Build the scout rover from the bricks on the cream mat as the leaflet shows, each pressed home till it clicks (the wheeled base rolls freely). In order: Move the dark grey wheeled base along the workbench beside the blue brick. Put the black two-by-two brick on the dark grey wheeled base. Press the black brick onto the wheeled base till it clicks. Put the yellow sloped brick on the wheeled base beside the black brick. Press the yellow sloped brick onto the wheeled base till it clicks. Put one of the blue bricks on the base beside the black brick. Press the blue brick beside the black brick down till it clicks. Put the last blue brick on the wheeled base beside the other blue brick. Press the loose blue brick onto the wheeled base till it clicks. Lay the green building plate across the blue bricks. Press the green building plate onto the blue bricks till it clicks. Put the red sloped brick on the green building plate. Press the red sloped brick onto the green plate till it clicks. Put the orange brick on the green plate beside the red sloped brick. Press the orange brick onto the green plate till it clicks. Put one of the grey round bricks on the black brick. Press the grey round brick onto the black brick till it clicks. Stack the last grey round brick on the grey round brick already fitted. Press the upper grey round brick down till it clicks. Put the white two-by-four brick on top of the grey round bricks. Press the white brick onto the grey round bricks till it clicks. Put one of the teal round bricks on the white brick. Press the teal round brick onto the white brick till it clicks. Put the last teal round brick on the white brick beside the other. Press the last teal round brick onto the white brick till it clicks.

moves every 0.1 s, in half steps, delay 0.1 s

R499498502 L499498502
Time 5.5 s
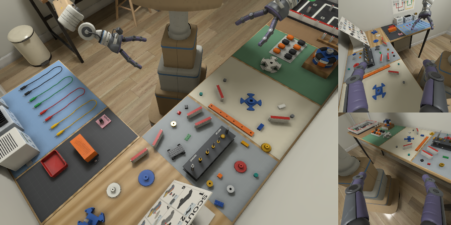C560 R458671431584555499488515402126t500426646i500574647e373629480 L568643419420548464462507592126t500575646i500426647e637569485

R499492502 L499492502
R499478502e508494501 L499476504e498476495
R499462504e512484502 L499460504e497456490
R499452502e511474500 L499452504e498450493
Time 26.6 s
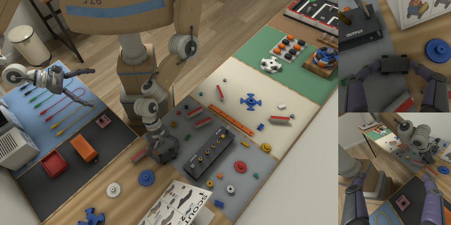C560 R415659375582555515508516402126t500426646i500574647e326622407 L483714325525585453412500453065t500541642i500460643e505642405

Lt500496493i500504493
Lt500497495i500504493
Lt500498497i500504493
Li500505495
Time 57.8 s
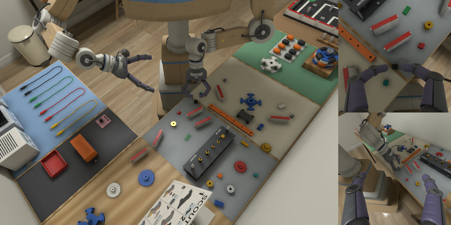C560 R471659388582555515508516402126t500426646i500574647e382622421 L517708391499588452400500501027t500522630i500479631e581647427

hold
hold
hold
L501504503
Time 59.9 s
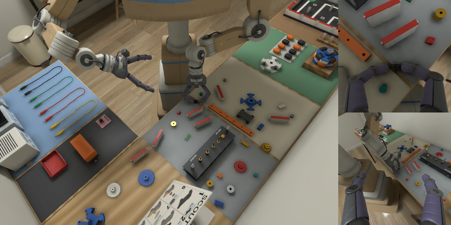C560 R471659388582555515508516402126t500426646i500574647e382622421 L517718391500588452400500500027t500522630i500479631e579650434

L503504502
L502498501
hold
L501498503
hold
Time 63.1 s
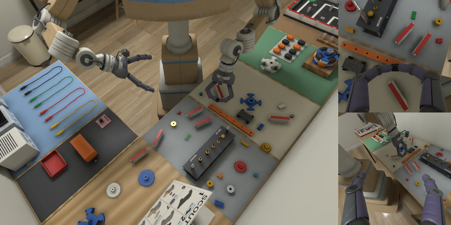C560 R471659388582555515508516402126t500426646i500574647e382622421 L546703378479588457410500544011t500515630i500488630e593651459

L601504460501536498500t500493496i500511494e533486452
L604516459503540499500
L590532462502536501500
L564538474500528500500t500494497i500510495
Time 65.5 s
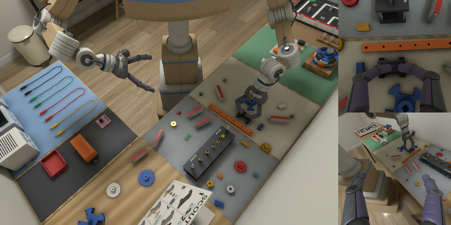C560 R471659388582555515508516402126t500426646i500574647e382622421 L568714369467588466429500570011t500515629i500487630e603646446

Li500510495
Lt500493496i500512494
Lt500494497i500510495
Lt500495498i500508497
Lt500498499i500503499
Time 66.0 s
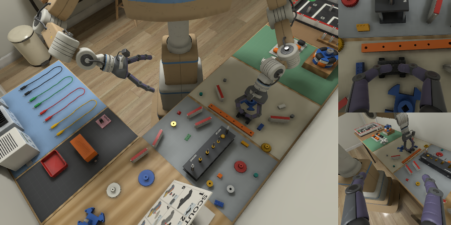C560 R471659388582555515508516402126t500426646i500574647e382622421 L568714369467588466429500570011t500515629i500487630e603646446

L502496501t500501500i500499500
Lt500503500i500497500
L501494503t500504500i500497500
L501482503
L501472503t500501500i500498500
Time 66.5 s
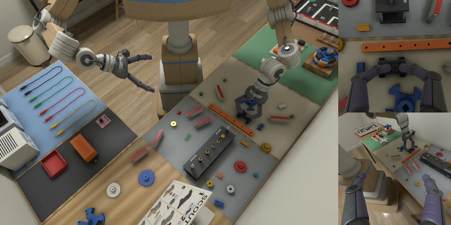C560 R471659388582555515508516402126t500426646i500574647e382622421 L568713369467588466429500570018t500519629i500484630e604645446

L499480502i500498500
hold
hold
hold
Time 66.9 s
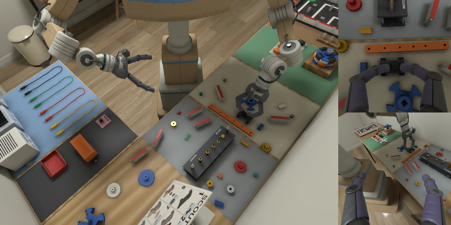C560 R471659388582555515508516402126t500426646i500574647e382622421 L568710369467588466429500570020t500519629i500482630e604645446

hold
hold
L499496502
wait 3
Lt500495500i500505500
L500498500497498501500
Li500505500
L501498503t500497501i500505500
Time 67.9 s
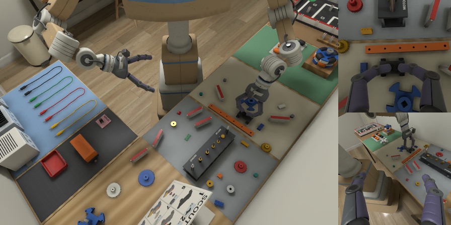C560 R471659388582555515508516402126t500426646i500574647e382622421 L568710368467588465428500570010t500514629i500487630e604645446

Li500505500
Lt500497500i500505500
L499502502t500496500i500505500
L501508503t500496500i500505500
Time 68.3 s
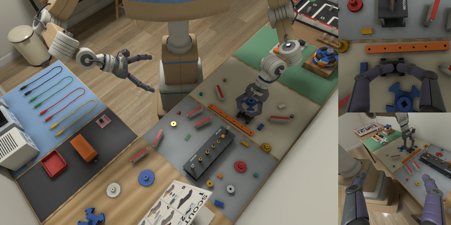C560 R471659388582555515508516402126t500426646i500574647e382622421 L568711368467588465428500570002t500511630i500492631e604645446

L501510503t500496500
L501510503t500496500
L501516503
L501520503t500500499i500504498
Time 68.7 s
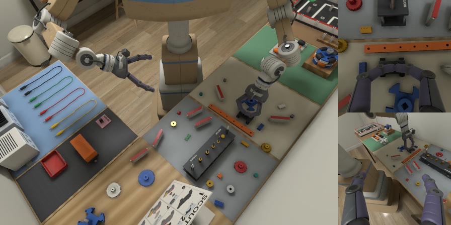C560 R471658389582555515508515402126t500426646i500574647e382622421 L568712368467587465428501569000t500507629i500494630e604646446

L500524504t500495497i500511494
L498528506t500491494i500518489
L500526507t500489495i500519490
Li500518491
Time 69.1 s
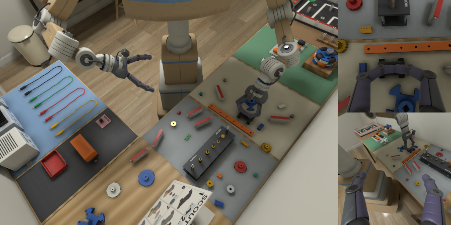C560 R471659389582555515508516402126t500426646i500574647e382622421 L568713368467587464428501569000t500507626i500495626e603646446

L499512509
L499500509i500518492
L501488506
L501480506i500517489
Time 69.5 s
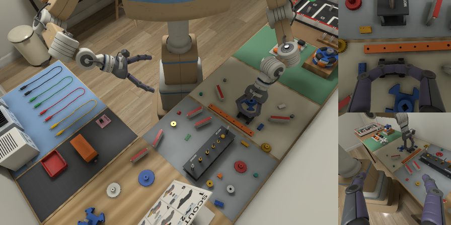C560 R471659388582555515508516402126t500426646i500574647e382622421 L568711368467588465428501570000t500507628i500496629e604646446

L500482504t500489493i500518488
hold
hold
Li500518487
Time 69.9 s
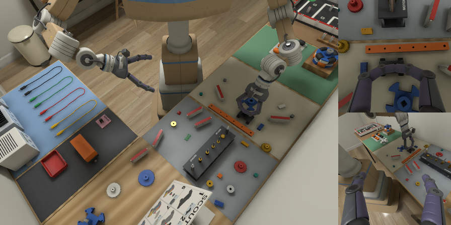C560 R471658388582555515508516402126t500426646i500574647e382622421 L568710369467588465428501570000t500507629i500497629e604646446

L502496501
hold
Lt500491494i500514490
Lt500495497i500510494
L500488500t500499498i500504496
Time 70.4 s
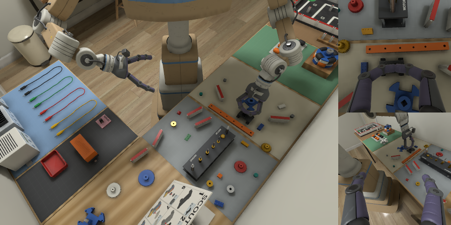C560 R471658388582555515508516402126t500426646i500574647e382622421 L568710369467588465428500570000t500507629i500497629e604645446

L499474494t500511500i500489500
L495466471t500520501i500479501
L491466440499500502500t500519500i500474502
L487476416t500515501i500480502
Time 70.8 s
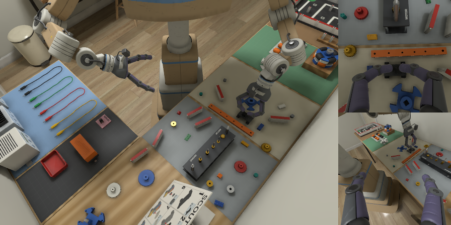C560 R471658389582555515508516402126t500426646i500574647e382622421 L567704361466587465428500570029t500525629i500480630e603644439

L485488401t500507501
L485500403499498502500t500503501i500496500
L487506412
L491512435t500499500
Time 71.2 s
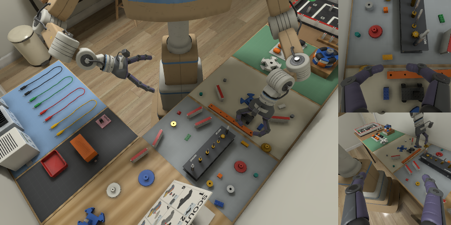C560 R471659388582555515508516402126t500426646i500574647e382622421 L564704338465587465428499569046t500532630i500469631e596638419

L497518467i500501500
L500516488
L501504498t500499500
Li500501500
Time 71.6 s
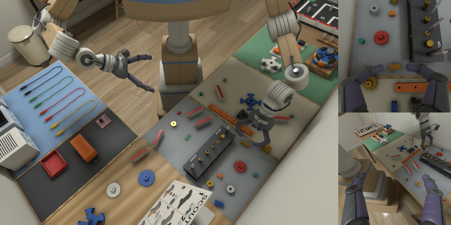C560 R471658388582555515508516402126t500426646i500574647e382622421 L563707335466587464428500569044t500531630i500470631e593635414

hold
hold
L498506503
L498518503
L501530503
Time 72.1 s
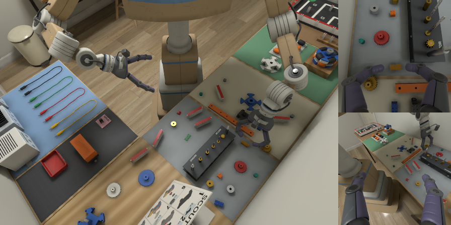C560 R471659388582555515508516402126t500426646i500574647e382622421 L563709335466587464428500569043t500530630i500470631e592635414

L501536503
L501536503
L501530503497500501500
L501516503
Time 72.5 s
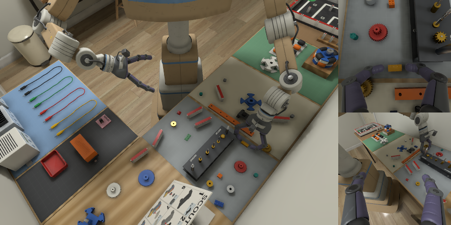C560 R471659388582555515508516402126t500426646i500574647e382622421 L563717335465587464428500569043t500530630i500470631e589634411

hold
hold
L500500504
Lt500497501i500502501
Lt500494501i500505501
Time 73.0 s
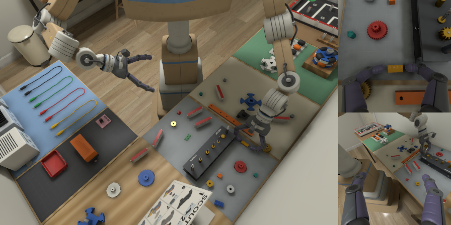C560 R471659388582555515508516402126t500426646i500574647e382622421 L563718335465586463428500569043t500530630i500471630e589634411

Lt500494500
Li500505500
Lt500497500i500505500
Li500505500
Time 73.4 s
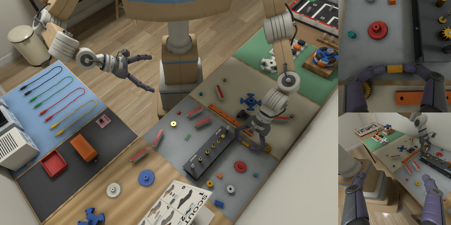C560 R471659388582555515508516402126t500426646i500574647e382622421 L563718334466586463428501569034t500524630i500474630e589634411

Lt500498500
Lt500498500i500505500
Lt500502500i500500501
Lt500499499i500505498
Lt500496498i500509496
